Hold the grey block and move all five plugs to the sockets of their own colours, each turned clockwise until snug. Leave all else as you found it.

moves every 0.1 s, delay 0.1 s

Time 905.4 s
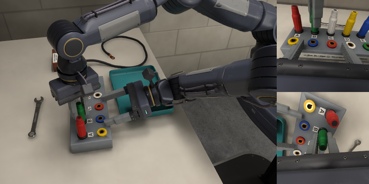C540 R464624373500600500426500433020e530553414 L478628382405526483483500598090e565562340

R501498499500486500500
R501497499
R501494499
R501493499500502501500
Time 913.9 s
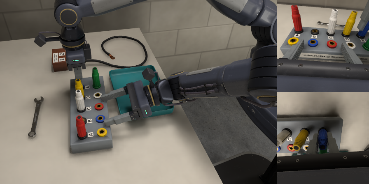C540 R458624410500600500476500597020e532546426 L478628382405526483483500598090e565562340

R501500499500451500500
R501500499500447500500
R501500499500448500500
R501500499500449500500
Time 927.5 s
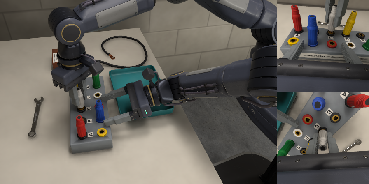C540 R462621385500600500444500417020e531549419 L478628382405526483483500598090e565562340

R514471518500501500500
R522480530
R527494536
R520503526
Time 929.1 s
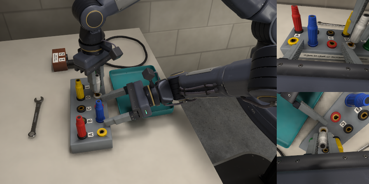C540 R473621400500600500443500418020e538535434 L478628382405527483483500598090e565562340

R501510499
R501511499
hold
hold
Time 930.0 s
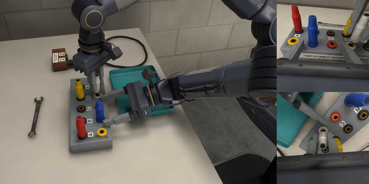C540 R473620400500600500443500418020e538536434 L478628381405526483482500598090e565562340

hold
hold
R501498499499500499500
R502497499497500497500
R502497499496500494500
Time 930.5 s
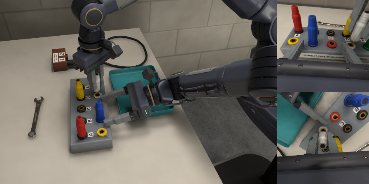C540 R473619400501600499443500418020e538535434 L478628382405527483483500598090e565562340

R502497499495500492500
R502498498495500493500
R502498498496500495500
hold
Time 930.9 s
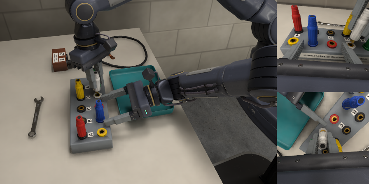C540 R473618399511599492443499418020e536539435 L478628382405527483483500598090e565562340

R501498500500500499500
hold
hold
R501503500500501500500
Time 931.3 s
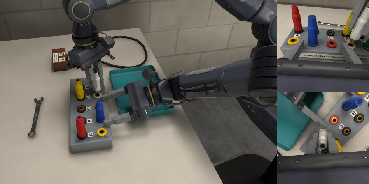C540 R473618399513599491443500418020e535540435 L478628382405527483483500598090e565562340

R501505500500502500500
R500505500
R500504500
R501504500
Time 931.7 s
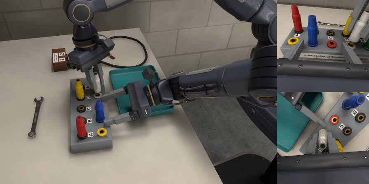C540 R473620399513599490442500419020e535541435 L478628382405527483483500598090e565562340

R502504500
R502506500
R501507500
R501505500
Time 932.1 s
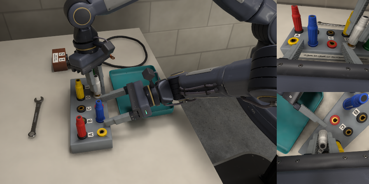C540 R473622399513599490442499419020e534542435 L478628382405527483483500598090e565562340

hold
R501500500
hold
hold
R501501500500503500500
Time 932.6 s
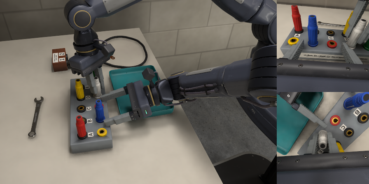C540 R473624399513599490442500419020e534542435 L478628382405527483483500598090e565562340

R501502500500508500500
R501502500500517500500
R500502500500528500500
R500502499500537500500
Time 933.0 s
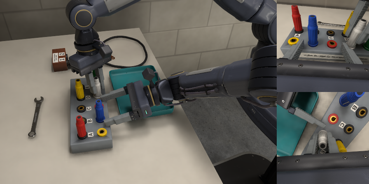C540 R473624399511599488427500431020e535541436 L478628382405527483483500598090e565562340

R500502500500541500500
R500502500500543500500
R500502500500544500500
R500502500500545500500
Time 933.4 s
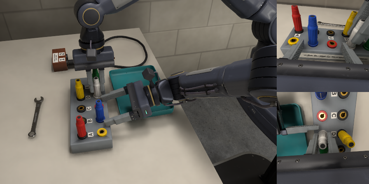C540 R473624399502599484401500486020e538536436 L478628382405527483483500598090e565562340

R500502500500545500500
R500501501500544500500
R500501501500545500500
R500501501500544500500
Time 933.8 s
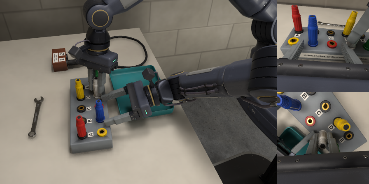C540 R472624399491599486414500552020e542530432 L478628382405526483483500598090e565562340

R500501501500543500500
R500501501500545500500
R501501501500543500500
R501501501500536500500
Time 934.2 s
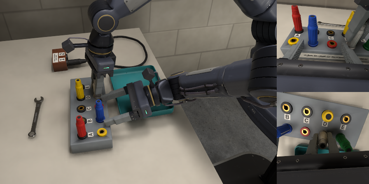C540 R472624399485599493457500590020e545526424 L478628382405527483483500598090e565562340

R501500501500528500500
R501500501500516500500
R500500500500506500500
hold
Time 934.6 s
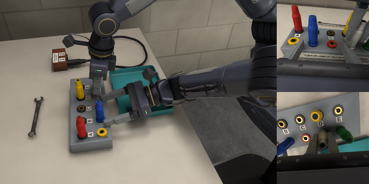C540 R472624400484599499495500600021e546526418 L478628382405527483483500598090e565562340

hold
R500500500500501501513
hold
hold
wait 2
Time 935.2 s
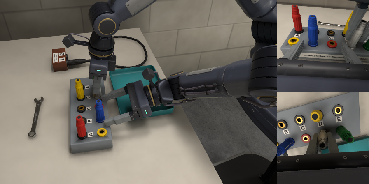C540 R472624400484599499496500600020e546526418 L478628382405527483483500598090e565562340

R501500500
R499499499500498498500
R493498498501494493500
R486498496502491490500
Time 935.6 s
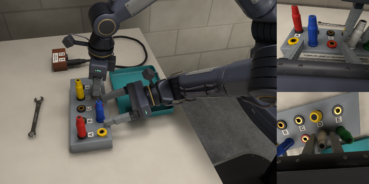C540 R472624400485599499496500600033e546526418 L478628382405527483483500598090e565562340

R478499494501491490500
R477500493500493492500
R482500495500496496500
R490499497
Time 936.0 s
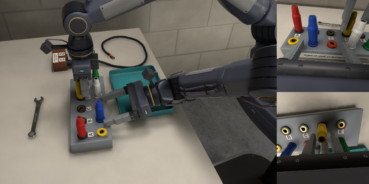C540 R463624398500600500483500599033e536541416 L478628382405526483483500598090e565562340

R496499499
hold
hold
hold
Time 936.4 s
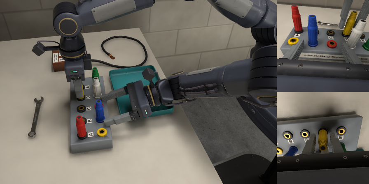C540 R460624397500600500482500598033e533545415 L478628382405526483483500598090e565562340

R501499499500500500466
hold
hold
R501499500
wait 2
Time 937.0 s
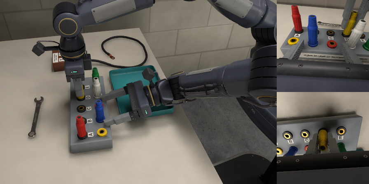C540 R460624397500600500482500598021e533545415 L478628382405526483483500598090e565562340

R501499499500494500500
R501499499500483500500
R501499499500469500500
R501499499500456500500
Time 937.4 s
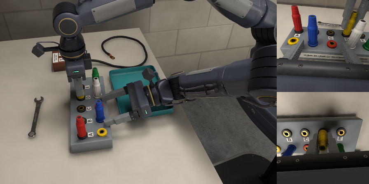C540 R460624397500600500472500596020e533545416 L478628382405526483483500598090e565562340

R501499499500449500500
R501499499500447500500
R501499499500446501500
R501499500500448501500
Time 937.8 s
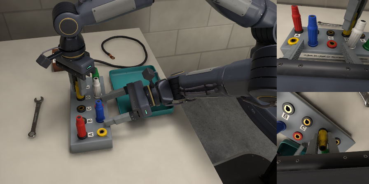C540 R460624397500600500415500552020e533546418 L478628382405526483483500598090e565562340

R501500500500447500500
R501500499500448500500
R501500499500447500500
R501500499500447500500
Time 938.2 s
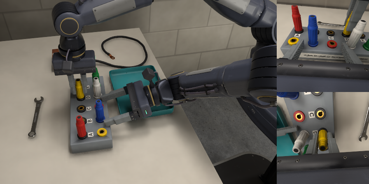C540 R460624397500600500403500476020e532546421 L478628382405527483483500598090e565562340

R501500499500453500500
R500500499500466500500
R500499499500480500500
R500498499500491500500
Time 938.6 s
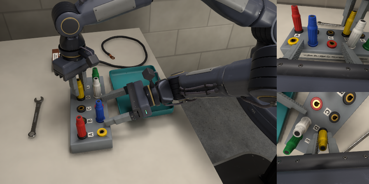C540 R460624397500600500440500420020e531547424 L478628382405527483483500598090e565562340

R501496499
R501493499500502501500
R501493499500503501500
hold
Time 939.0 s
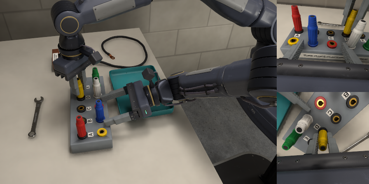C540 R460622397500600501446501416020e531547424 L478628382405526483483500598090e565562340

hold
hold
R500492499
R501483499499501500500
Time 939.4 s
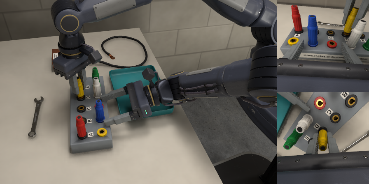C540 R460622397500600501444501417020e532547424 L478628382405526483483500598090e565562340

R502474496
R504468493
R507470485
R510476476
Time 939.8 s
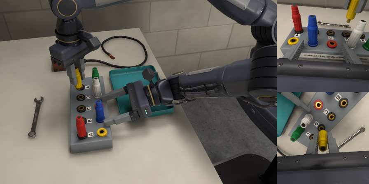C540 R460610395500600500444500417020e533543423 L478628382405526483483500598090e565562340

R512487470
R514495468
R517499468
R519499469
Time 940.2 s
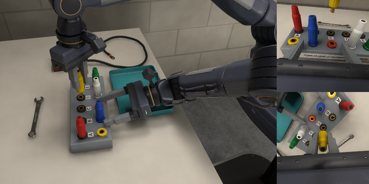C540 R466605382500600500444500417020e535541417 L478628382405527483483500598090e565562340

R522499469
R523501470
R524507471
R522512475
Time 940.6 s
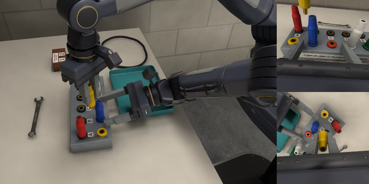C540 R473606370500600500444500417020e539537412 L478628382405527483483500598090e565562340

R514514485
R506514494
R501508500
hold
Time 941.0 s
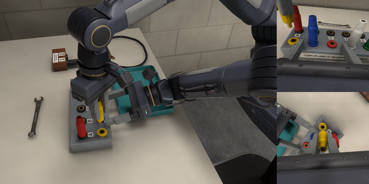C540 R479612362500600500444500417020e540536409 L478628382405527483483500598090e565562340

hold
hold
R502511500
R504520500500501500500
R503518500
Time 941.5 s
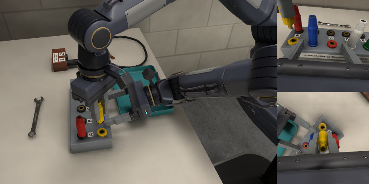C540 R479614363500600500444500417020e539537409 L478628382405527483483500598090e565562340

R501510500
R501505500
R501504500
R501504500
